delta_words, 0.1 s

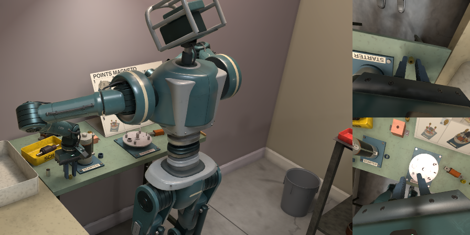R -85 883 1696, -28 96 10, 33 0 94, 30. L -325 1049 1441, 0 100 0, -78 0 -63, 22. Base. Camera 1891, 5 46 89, 99 -11 0

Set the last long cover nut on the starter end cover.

R right 0 L down 6 tipaway 0 B500500500
